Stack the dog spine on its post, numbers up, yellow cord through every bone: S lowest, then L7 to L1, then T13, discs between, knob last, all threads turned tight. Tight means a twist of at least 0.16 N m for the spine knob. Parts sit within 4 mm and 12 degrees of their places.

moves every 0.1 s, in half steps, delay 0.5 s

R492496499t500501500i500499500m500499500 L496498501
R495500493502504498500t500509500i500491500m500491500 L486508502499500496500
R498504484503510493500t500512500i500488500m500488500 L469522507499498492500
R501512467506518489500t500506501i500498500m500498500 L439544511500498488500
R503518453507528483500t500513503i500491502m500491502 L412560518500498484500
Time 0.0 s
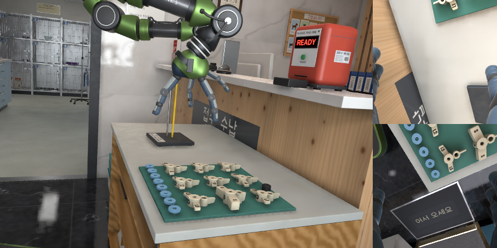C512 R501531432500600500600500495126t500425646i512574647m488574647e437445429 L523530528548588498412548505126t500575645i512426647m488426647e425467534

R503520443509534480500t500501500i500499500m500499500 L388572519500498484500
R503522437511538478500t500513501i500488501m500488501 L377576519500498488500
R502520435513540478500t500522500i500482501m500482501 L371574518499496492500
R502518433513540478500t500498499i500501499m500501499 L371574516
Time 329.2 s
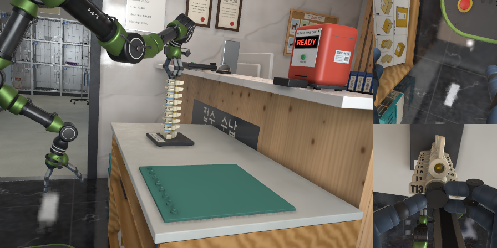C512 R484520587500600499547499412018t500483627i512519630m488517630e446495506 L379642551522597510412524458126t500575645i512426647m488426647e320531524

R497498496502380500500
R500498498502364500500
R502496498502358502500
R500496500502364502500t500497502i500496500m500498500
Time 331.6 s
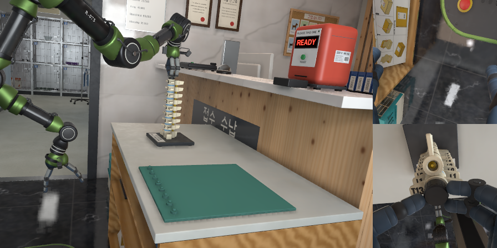C512 R484519587501600499542498409022t500480627i512521631m488518630e445496506 L379642551522597510412524459126t500575645i512426647m488426647e320531524

R498496498500622500500t500513493i500487494m500486493
R498496498502638500500t500511494
R498496498502644500500t500511495
R498496498504638499500t500510495i500488494m500487493
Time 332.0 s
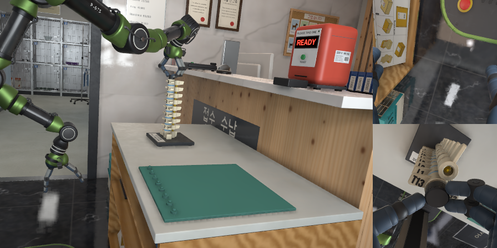C512 R484519587501600500585499448019t500482627i512519630m488517630e450485509 L379642551522597510412524459126t500575645i512426647m488426647e320531524

R495498497504602499500t500510496i500489495
R497498496500478500500i500490495m500488493
hold
hold
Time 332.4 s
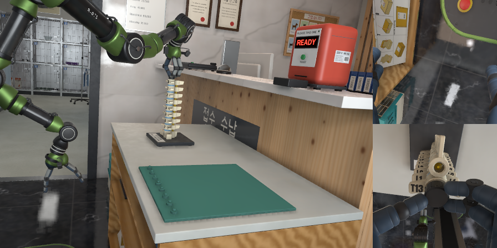C512 R484519587500600499547499412017t500483626i512518630m488517631e446495506 L379642551522597510412524458126t500575645i512426647m488426647e320531524

hold
hold
Rt500506498i500492496m500493496
Rt500502499i500498499m500498499
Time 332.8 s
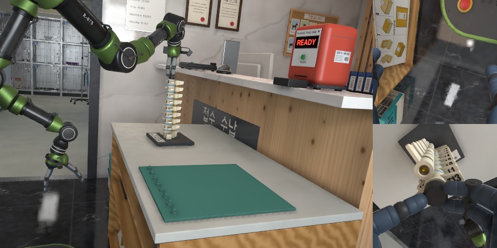C512 R484519587500600499495499400016t500483626i512518630m488515630e441501504 L379642551522597510412524459126t500575645i512426647m488426647e320531524

Rt500499500i500501500m500501500
Rt500498500i500502500m500502500
Rt500496500i500503500m500503500
hold
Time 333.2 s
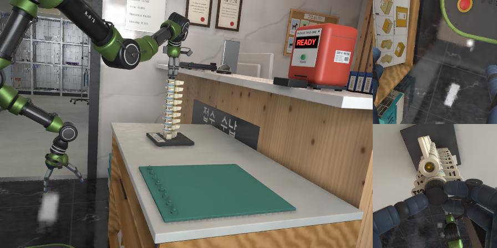C512 R484519587500600499518499402016t500484626i512518631m488515630e443498505 L379642551522597510412524459126t500575645i512426647m488426647e320531524

Ri500502500m500502500
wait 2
R497500496502500500500
R497504496504494499500
R499504496504474499500
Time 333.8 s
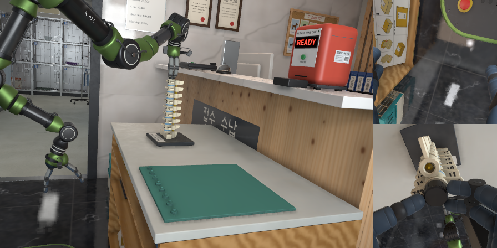C512 R484519587500600498519498402022t500480626i512521631m488518631e443498505 L379642551522597510412524458126t500575645i512426647m488426647e320531524

R499502496502456500500
R499498496500458500500
hold
hold
hold
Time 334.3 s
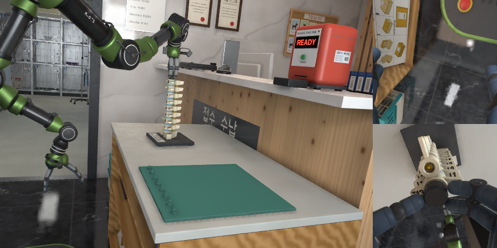C512 R484520587500600499520499402024t500479626i512522631m488519631e443499505 L379642551522597510412524459126t500575645i512426647m488426647e320531524

hold
Rt500498502i500499500m500502500
Rt500499504
R500498498502502500500t500497503m500499500
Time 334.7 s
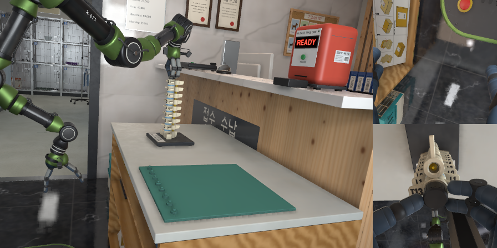C512 R484520587500600500540499408024t500479626i512522631m488519631e445497505 L379642551522597510412524459126t500575645i512426647m488426647e320531524

R500498498502504502500t500503502i500495500m500495500
Rt500505501i500495500
Rt500505500i500495500m500495500
Rm500495500
Rt500504497i500496498m500497498
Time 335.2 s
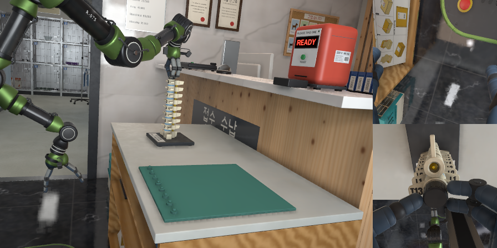C512 R484520587500600500540500409026t500478628i512522631m488520631e445497505 L379642551522597510412524459126t500575645i512426647m488426647e320531524

Rt500511493i500491495m500492495
Rt500518488i500487492m500487492
Rt500518488i500486492m500486492
R500496498500504500500i500486493
R500496498500512500500
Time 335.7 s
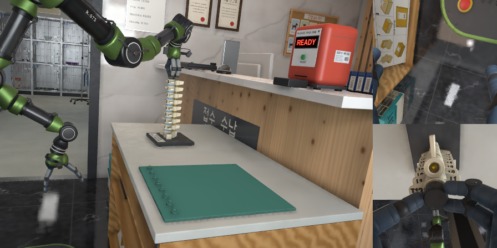C512 R484520587499600500539501408019t500480630i512518631m488516632e445497505 L379642551522597510412524459126t500575645i512426647m488426647e320531524

R500496498502516500500
R500496498502516500500
R500496498502514500500
R500496498502512500500
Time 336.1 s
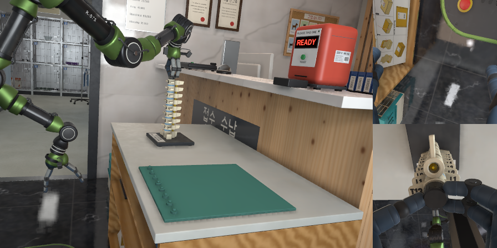C512 R484520587500600500539500408017t500482629i512517630m488515631e445497505 L379642551522597510412524459126t500575645i512426647m488426647e320531524

R500496498502510500500
R500496498502510502500
R500496498502510502500
R500496498502510502500
